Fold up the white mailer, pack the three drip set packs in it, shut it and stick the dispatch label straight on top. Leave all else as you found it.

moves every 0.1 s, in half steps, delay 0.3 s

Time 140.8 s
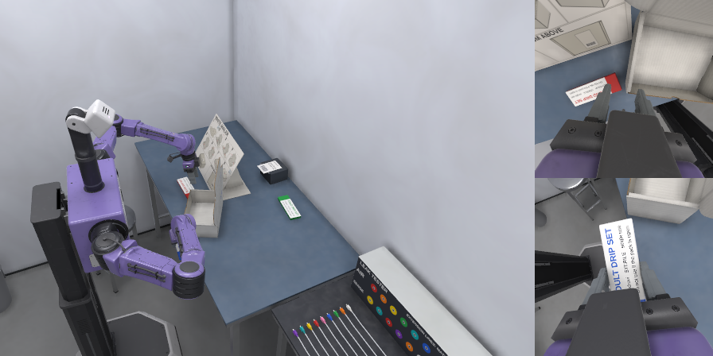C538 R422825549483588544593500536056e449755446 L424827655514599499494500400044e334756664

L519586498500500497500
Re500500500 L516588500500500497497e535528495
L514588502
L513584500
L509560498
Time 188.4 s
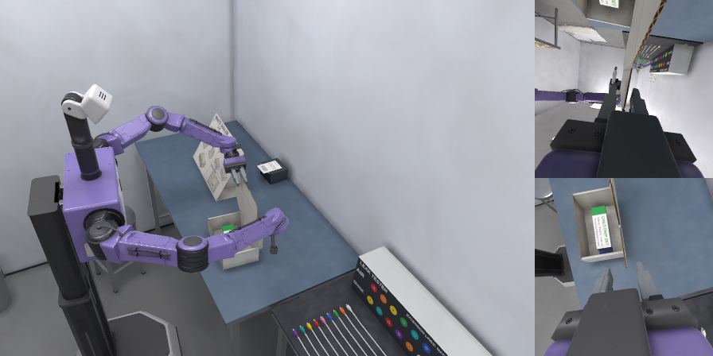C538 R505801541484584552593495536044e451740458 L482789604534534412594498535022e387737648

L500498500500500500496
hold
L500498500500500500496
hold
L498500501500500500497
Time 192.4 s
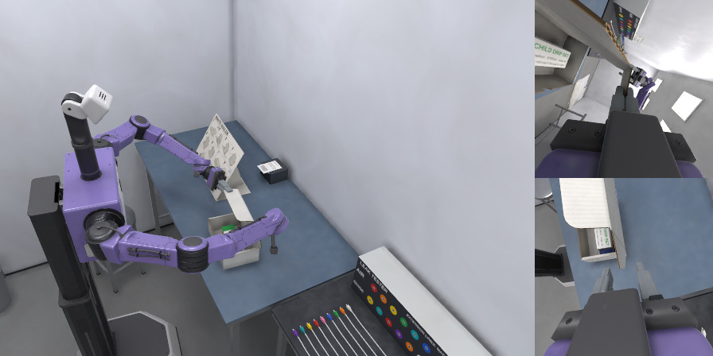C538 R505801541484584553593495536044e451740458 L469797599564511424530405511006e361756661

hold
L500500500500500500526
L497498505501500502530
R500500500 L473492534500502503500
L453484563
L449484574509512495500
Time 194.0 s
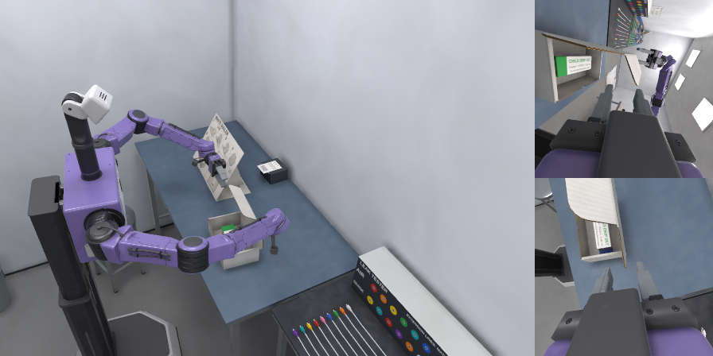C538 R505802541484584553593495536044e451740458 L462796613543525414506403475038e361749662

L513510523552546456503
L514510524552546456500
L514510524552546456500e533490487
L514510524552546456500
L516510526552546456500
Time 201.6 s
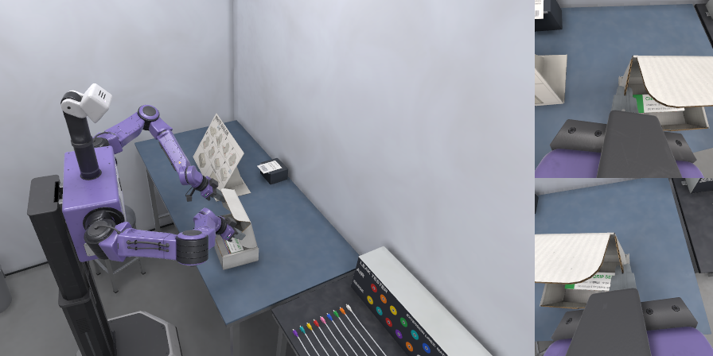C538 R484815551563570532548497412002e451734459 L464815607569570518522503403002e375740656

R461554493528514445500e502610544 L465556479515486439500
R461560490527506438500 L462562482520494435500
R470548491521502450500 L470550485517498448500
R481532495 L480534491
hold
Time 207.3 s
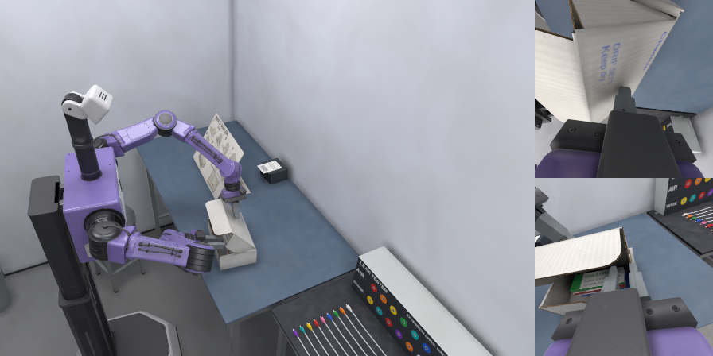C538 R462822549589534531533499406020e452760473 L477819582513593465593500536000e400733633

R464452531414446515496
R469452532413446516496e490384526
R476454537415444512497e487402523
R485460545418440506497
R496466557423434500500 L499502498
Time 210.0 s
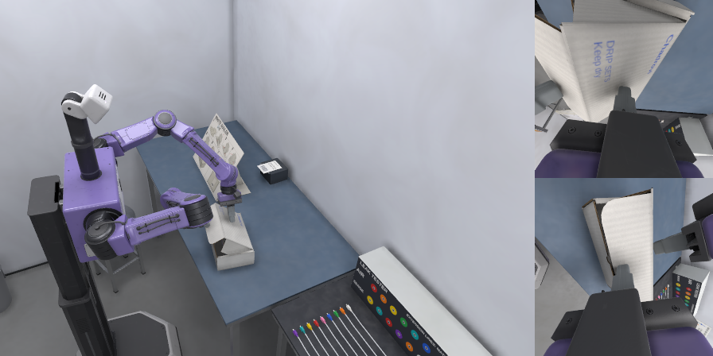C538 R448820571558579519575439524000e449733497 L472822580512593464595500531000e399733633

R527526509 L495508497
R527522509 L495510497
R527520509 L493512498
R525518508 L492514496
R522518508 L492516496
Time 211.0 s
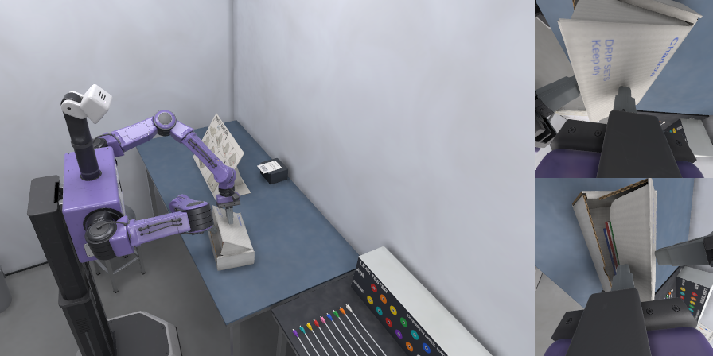C538 R455830573558579519575439524000e450740498 L471824579512593465595499531000e399734634

R488504497
L495518497
hold
R503498500
hold
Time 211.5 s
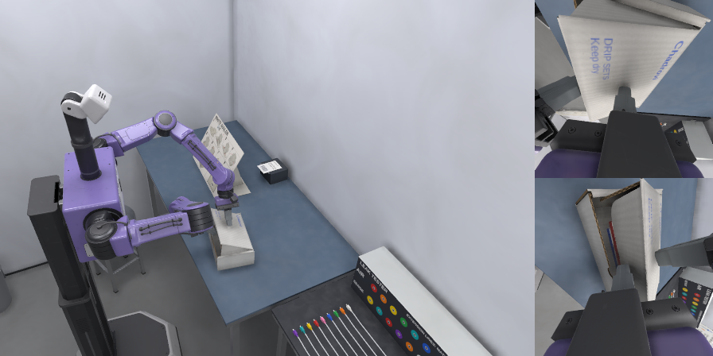C538 R453833573558579519576439524000e450742499 L469827579512593464595500531000e399734634

hold
hold
R493498498500504497500e498506504 L491518495500504500500e498516507
R483496495500506497500 L484524492500506500500e499518506
R464478490 L481530492
R458460485499500498506 L484530492
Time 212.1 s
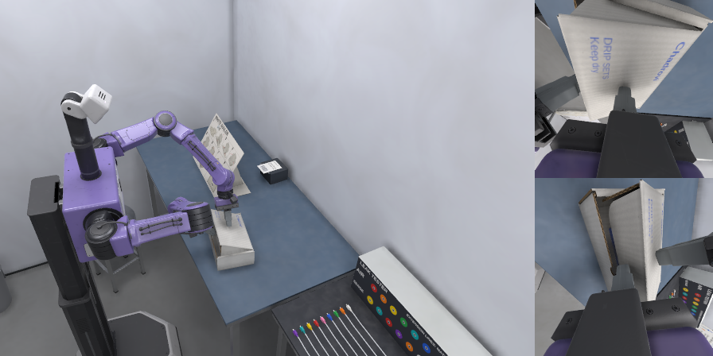C538 R452833573558579519576439524000e450742499 L469827579512593464595500531000e399734634

R480460485491482495500 L486530496
R513476484479464493505 L490530497
R546496484471448492500e512482457 L494528499
R562506481467440493505e515484445 L496530498
R564510474469438497500 L499528498
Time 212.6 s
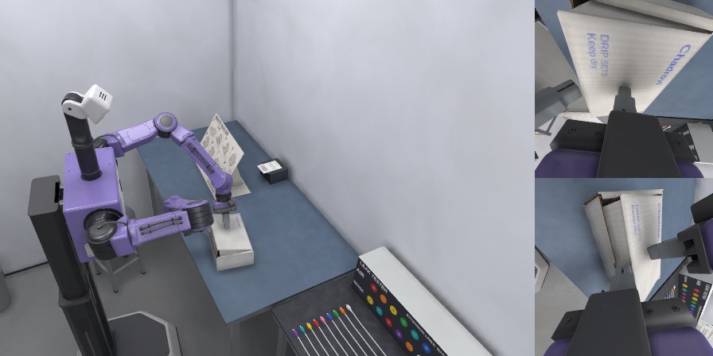C538 R447830571559579518575439524002e449740500 L467831578511593464596499528000e399737634

R560512470470438498500 L500526500
R553512463473440501500 L500522500
R546514458474440506504 L500518500
R541512455479442509500e505480427 L500516500
R532512454484444512500e505486419 L500512500
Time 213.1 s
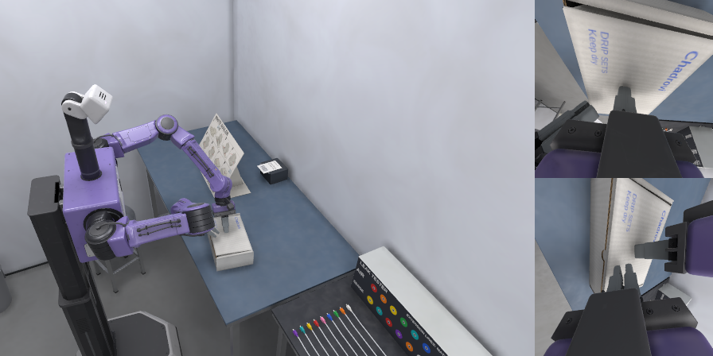C538 R457830567554581523558444559008e452736491 L466836577511593464596500528000e400739634

R525510452490446513500
R518508452495446517505 L500504500
R509504454504448517500 L497468505
R503498459512452518500 L492430509501504502500e481458518
R494490461519456518500 L484416518502516499500
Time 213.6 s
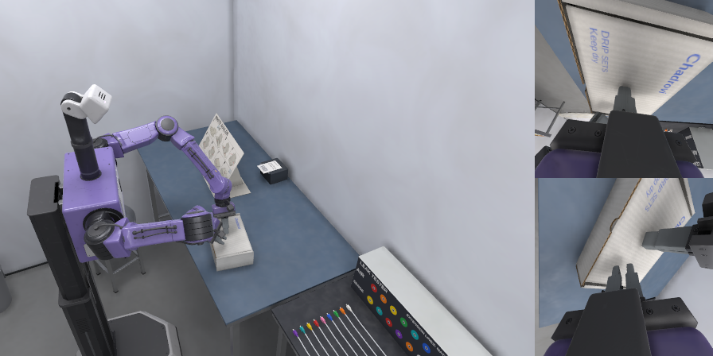C538 R464832559540587529534456583012e453733478 L466838577511593464596499528000e400740633

R488480466528460516505 L472426525505530496500
R488470472537466514500 L461452534505542493500
R488462479546472512500 L456472541507550492500
R496450483555480508500 L455482546507552492500e461498541
R503440485561488503504 L452486549508554494500e461504541
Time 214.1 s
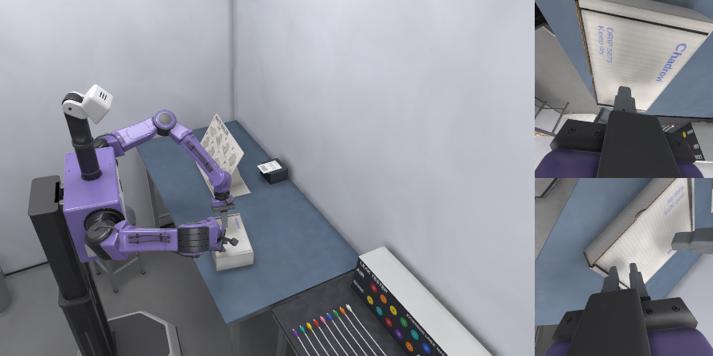C538 R465832551519588544513453588022e451729462 L464828579510593464597499523000e397734637

R512426483567498498500e464518403 L449486548508554494500
R522416480571508492503e455548385 L447486550509554493500
R536410471572520488500e438584368 L447488550508552491500
R550408460572530484500e425600368 L449488548508552491500
R563410445566542480500e415598374 L450488550507552492500
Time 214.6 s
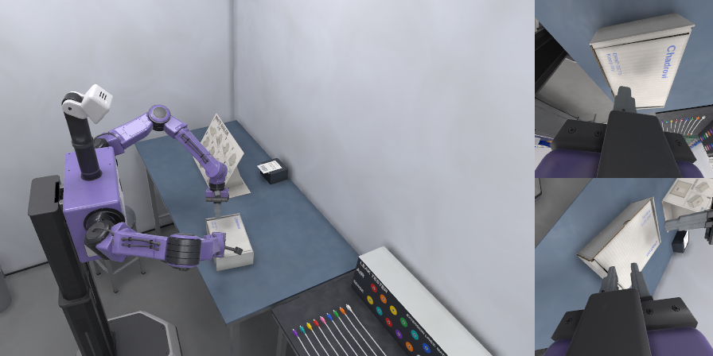C538 R464823547508569572505428569026e446727448 L456824588503594467599493490000e390733644

R572416427562550479505 L450486550508554494500
R579424409555560479500 L449486551508554494500
R582436394548566480500 L449488551509554493500
R579450381540572483500 L450488550509552493500
R574462377533572487500 L450488550508552491500
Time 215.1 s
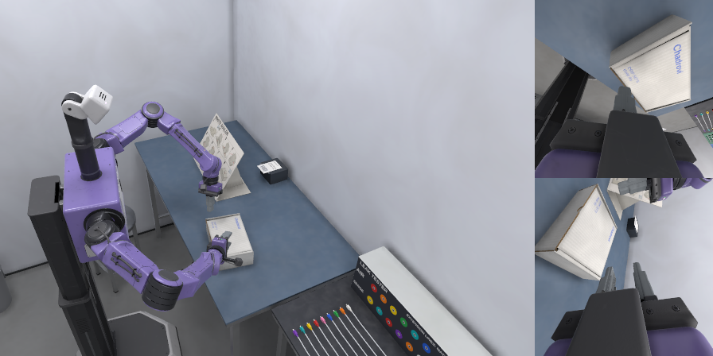C538 R472806540527530591505405530034e433743425 L446821597498596471590489458000e381733651

R554478404523556490500 L450488550507552492500
R531488439513534494503 L449488551508554494500e443504528
L452488551508554494500e446508525
L452488551508554494500
R502500499500502500500 L453488550507552492500
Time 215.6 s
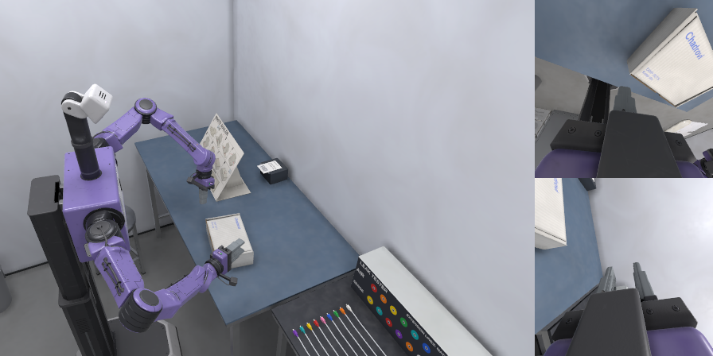C538 R486797520565503576501400502034e421749415 L437819606495597478570488429000e373732656

L452488551508552491500
L450486550508552491500
L452486551509552493500
L453486550509552493500
R500500500 L453486550509552493500
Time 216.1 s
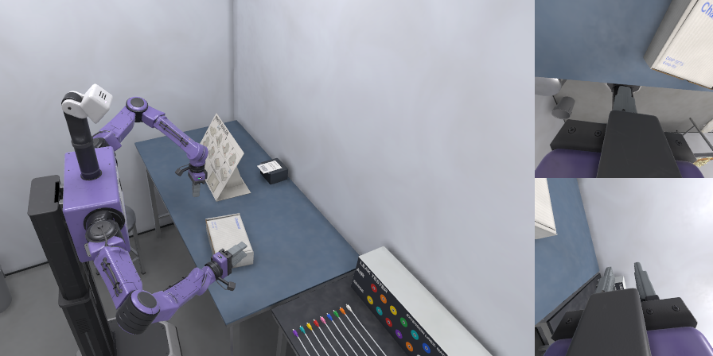C538 R488796517570500571500400500037e420749414 L428817616493599485541489410000e362733661

L452488549509554493500e428526512
L453488550509554493500
L453488550508554494500
L453486550507552492500
L453486550507552492500
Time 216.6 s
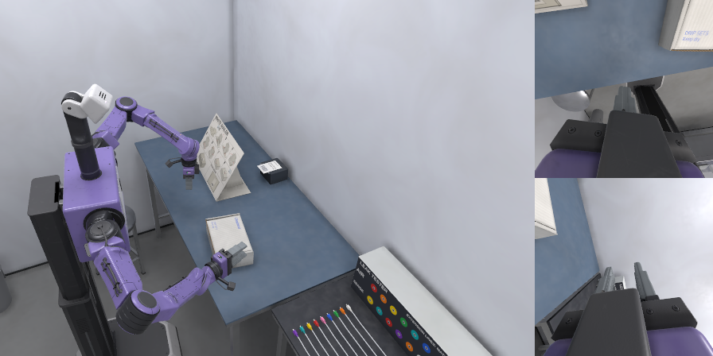C538 R488796517570500571500400500037e420749414 L419814625495600492508493401000e349735664

L456488548507550492500
L466492535506538495500
hold
L492498509
hold
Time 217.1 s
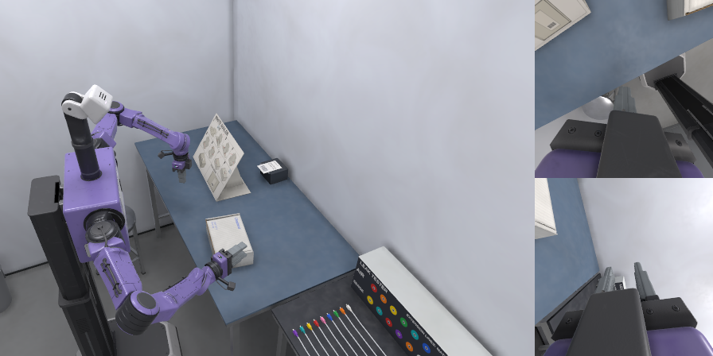C538 R488796517570500571500400500037e420750414 L410812635499600498474498403000e334742664

hold
hold
B501500501
B507500508
B518500521
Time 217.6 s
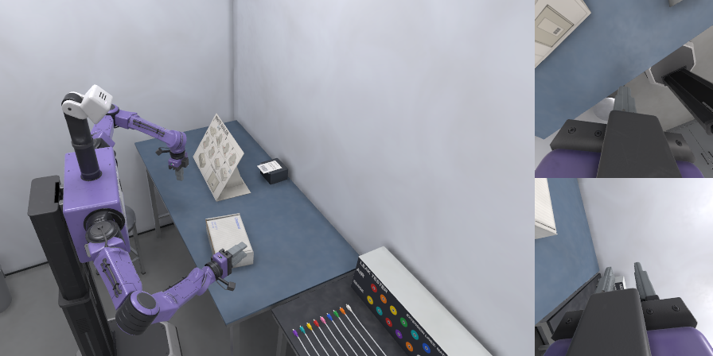C538 R488796517570500571500400500037e420750414 L408811637500600500465500406000e329744664

L501502502 B532501538
R508504507 B546502553
R509504511 B556503565
L503504508 B564504572
B567505578
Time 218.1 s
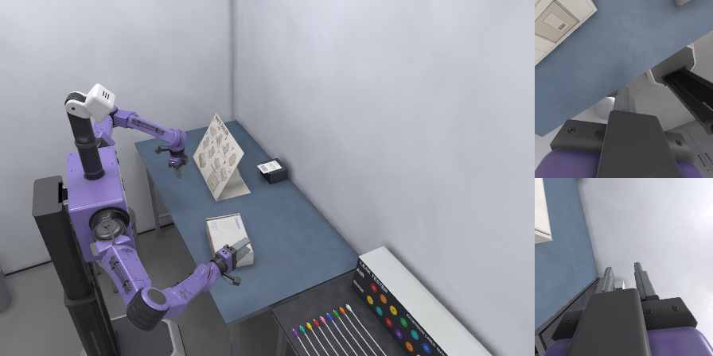C538 R493796525566500575499400500037e431750420 L407810642500600500469500405000e329744665

B569505579
B566505576
L497500500 B561504568
B553503560
B542502547
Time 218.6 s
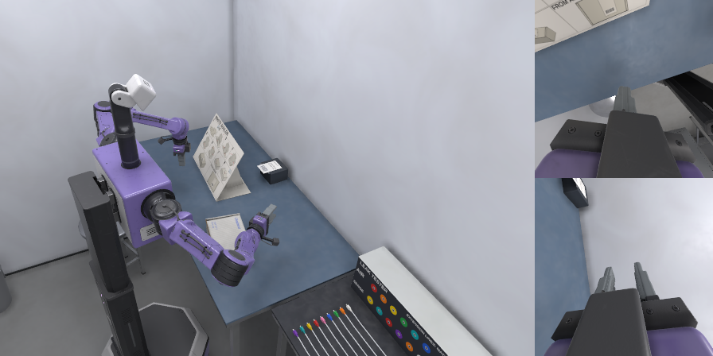C538 R518796578545500589500400500037e483750459 L405811669500600500494500400000e322744670

B529501533
R497496492 L498496494 B515501517
R497496490
L501496494
hold
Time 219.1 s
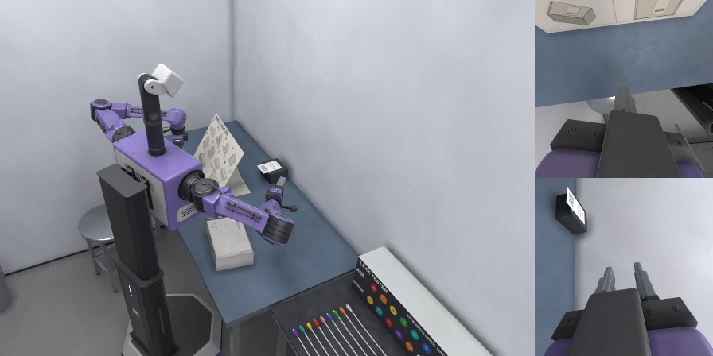C538 R527797621527500596500400501037e516750498 L400812689500600499513500401000e317744674

hold
hold
hold
hold
hold
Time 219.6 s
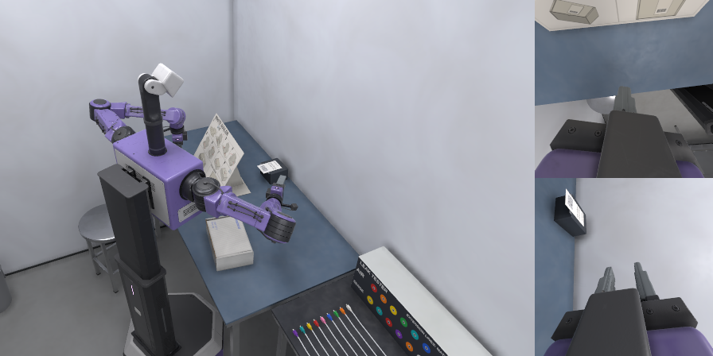C538 R527796622527500596500400500037e517750499 L399811689500600500514500401000e318744674

R483520534
R466542570
R453562604
R447572619
R444574622e528542672
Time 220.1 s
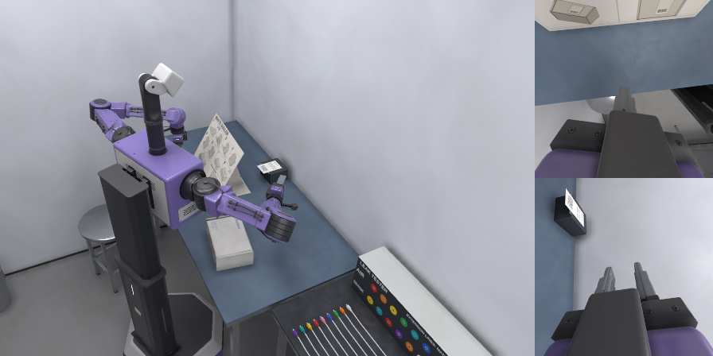C538 R527796622527500596500400500037e518750500 L399811689500600500514500401000e318744674

R440574620e510552666
R440574620e494558656
R440574620e479564650
R439572623e465566643
R439574623e452568635
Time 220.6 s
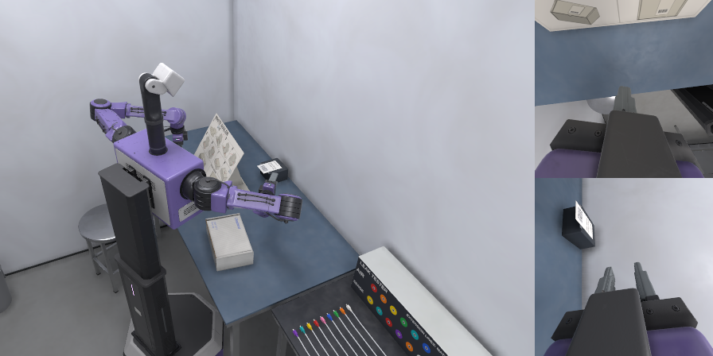C538 R518809643526500596499400500037e526754530 L399811689500600500514500401000e318744674

R441574621e442568626
R443576617498502501500e430568620
R448586608e420574608
R455590592e414574591
R469572563
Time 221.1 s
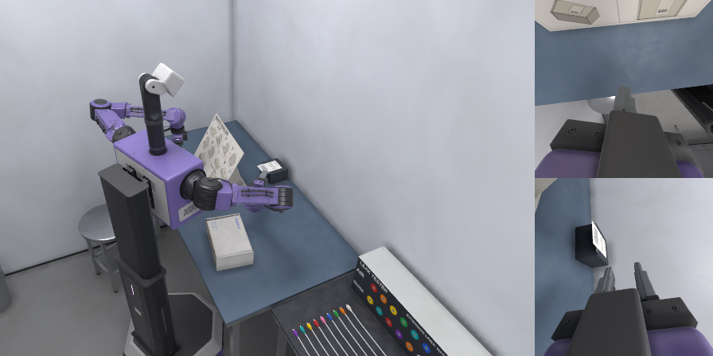C538 R507822666526499596499400500037e520766557 L399811689500600500514500401000e318744674

hold
hold
R500508503
hold
hold
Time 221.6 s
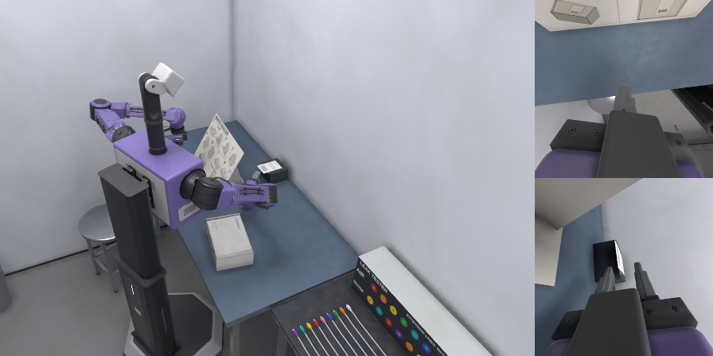C538 R499836682527500596500400500037e507778573 L399811689500600500514500401000e318744674

hold
hold
hold
hold
R502500499
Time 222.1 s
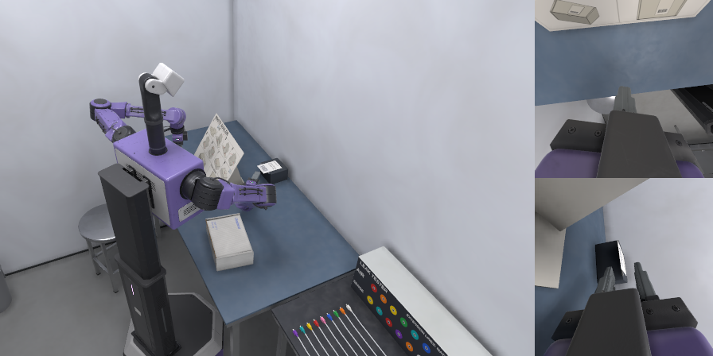C538 R499837682527500596500400500037e506778573 L399811689500600500514500401000e318744674

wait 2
R508506519500500500493
R514512540500500500490
R519514556
R519512562
R519508559500502500500
R516504556500502500497
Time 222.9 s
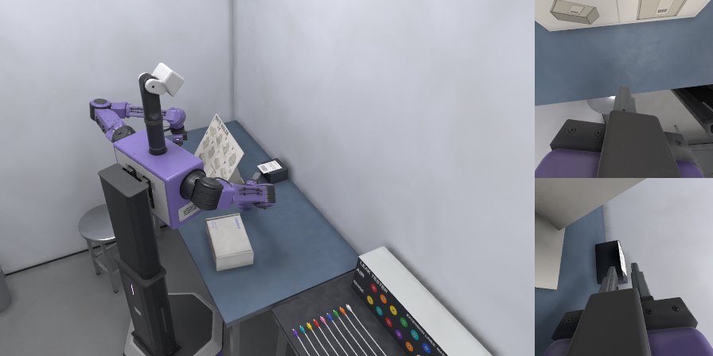C538 R500838684527500596500400500027e505779575 L399811689500600500514500401000e318744674

R515502554
R514500550
R510500538
hold
hold
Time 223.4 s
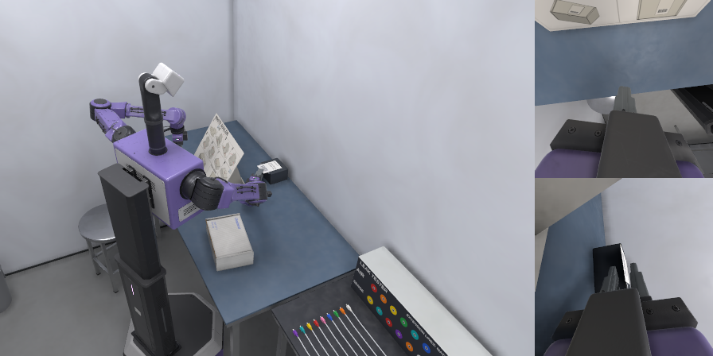C538 R503839695528500596500400500024e496782582 L399811689500600500514500401000e318744674

hold
hold
R500500500500500500476
hold
hold
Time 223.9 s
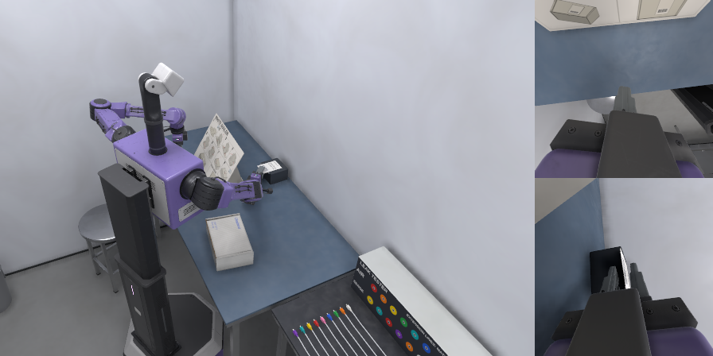C538 R505840700528500596500400500024e491783585 L399811689500600500514500401000e318744674

hold
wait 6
R497484500
R496464498e537478489
R488436494e559460481
R481416482e576446470
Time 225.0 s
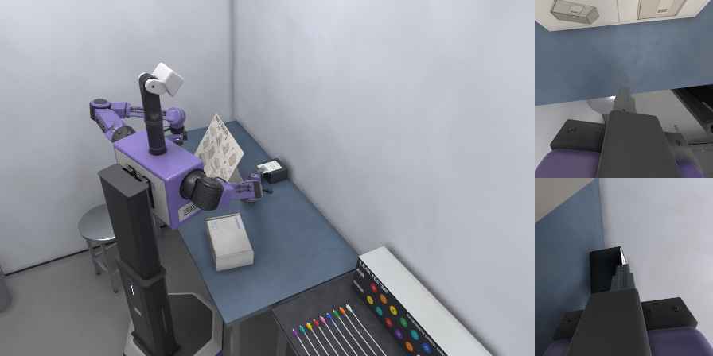C538 R505839700528500596500400500000e491783585 L399811689500600500514500401000e318744674

R484404457e589436455
R494406431e595432437
R508422407e594436422
R518434391e589440409
R523442382e580448401
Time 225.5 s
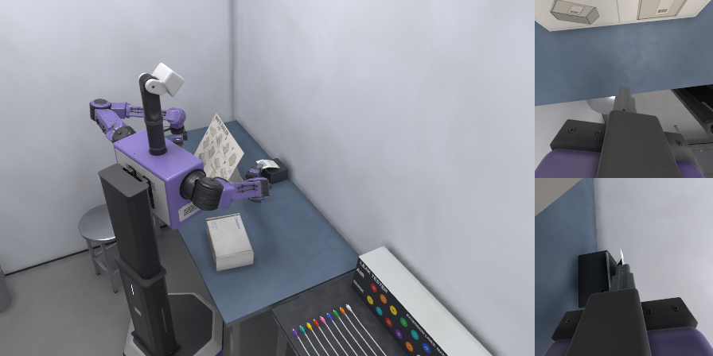C538 R503829698528500596500400500000e501776581 L399811689500600500514500401000e318744674

R523448384
R520462413
R512478447
hold
hold
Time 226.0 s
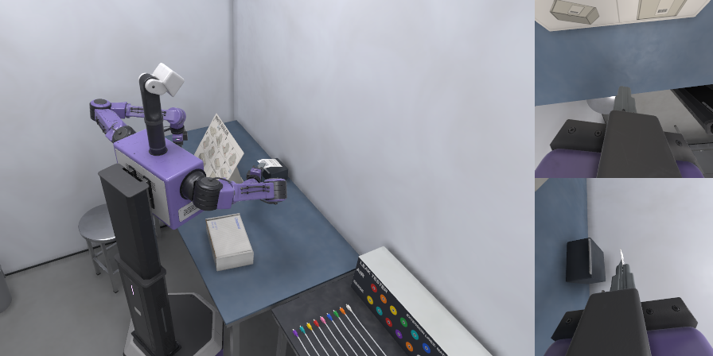C538 R505817679528501596500400501000e517765566 L399811689500600500514500401000e318744674

hold
hold
hold
hold
R502500499
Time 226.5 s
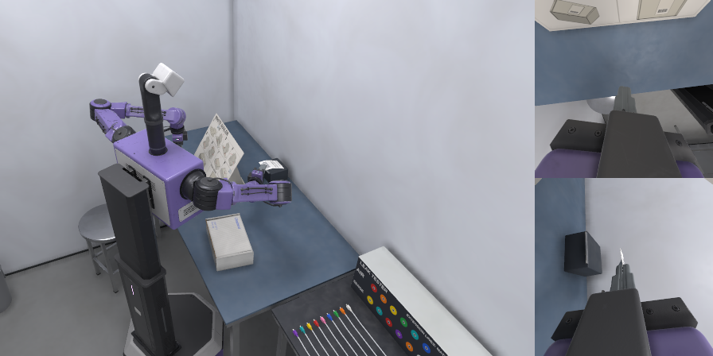C538 R506814673528500596500400500000e520763560 L399811689500600500514500401000e318744674

R502500499
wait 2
B496500496
B484500483
B467501468
R500494490 L499496493 B454501459
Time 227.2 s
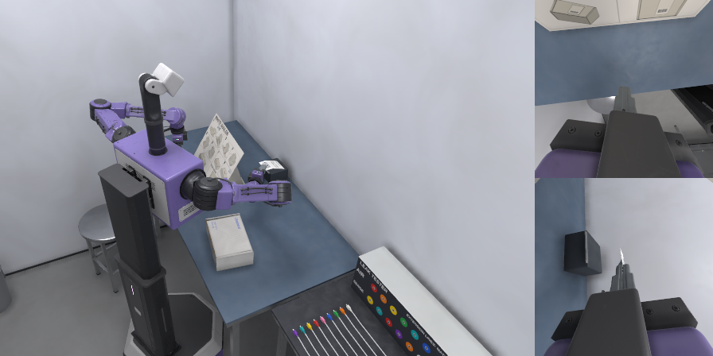C538 R507814673528500596500400500000e520763560 L399811689500600500514500401000e318744674

B449501459
B453501462
B466500472
B484499488
R506508513 L506506511 B497499495
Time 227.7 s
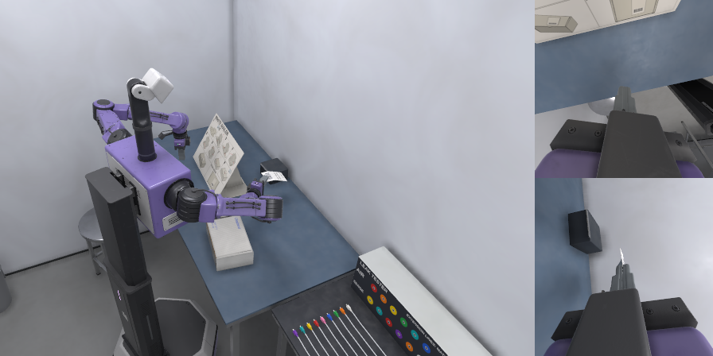C538 R508814646540500592500400500000e507763533 L404811676500600500502500400000e321744672

R506508511 B500499487
B497499472
R499498493 L499496493 B494499460
B491499451
R499498493 B489500443
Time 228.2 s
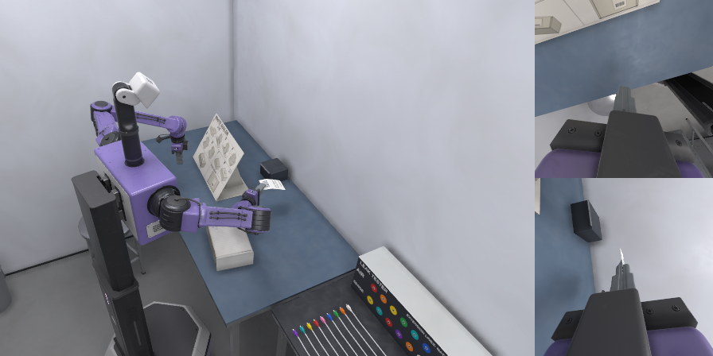C538 R506814634545500589500400500000e499763520 L404812670500600500496500400000e321744670

B488500435
B487500429
R502500499 L502500499 B486500424
B485500418
R499498496 B485500414
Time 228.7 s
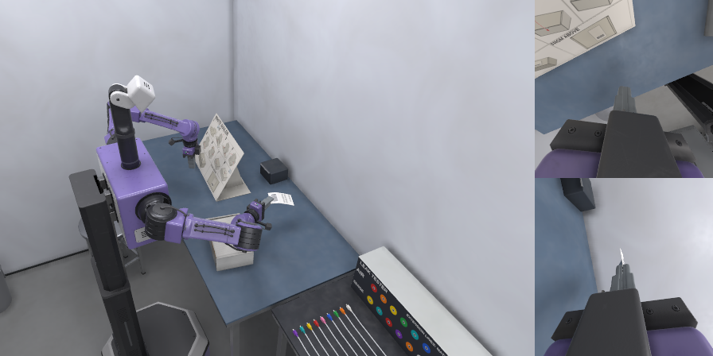C538 R516814607560500580500400500000e489763497 L421811660500600500479500402000e340744675

B485501412
B484501412
B484501413
B485501416
B486501419
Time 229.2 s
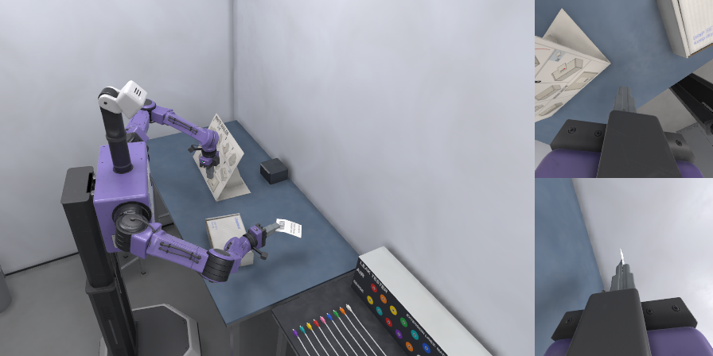C538 R521814562580500560500400500000e464763464 L445811640500600500452500412000e371744677

B486500425
B487500432
B489500439
B491500446
R501500502 B492500457
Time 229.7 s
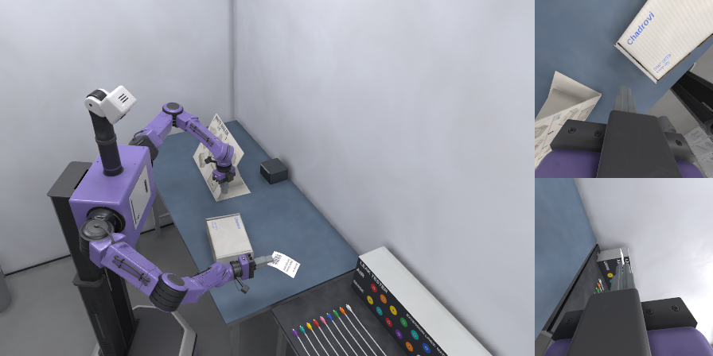C538 R513814517594500535500400500000e431762439 L463811613500600500429500429000e402743670

L501500502 B494500468
R501500504 L500500503 B496500479
B498500490
R501500504 L500500503 B499500504
R502500503 L500500503 B500500521
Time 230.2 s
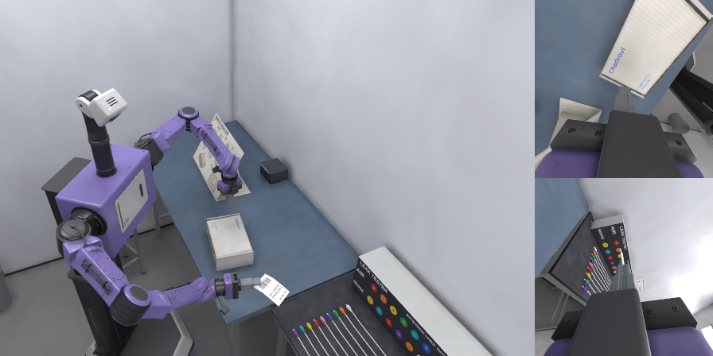C538 R503814492598500519500400500000e408763429 L469811595500600500418500443000e420743661

B500500539
R501500504 L498500504 B500500555
R501498507 B500500566
L497500505 B500500574
B500500576
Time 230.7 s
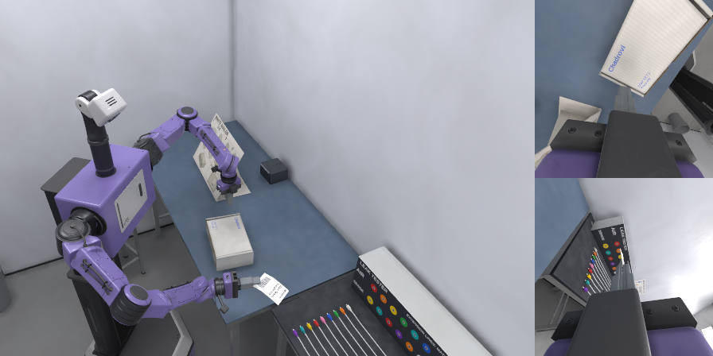C538 R504814496598500522500400500000e411763431 L467811599500600500420500440000e415744664

L498500501 B500500573
B500500566
B500500555
R500500497 B500500540
L502500499 B500500522
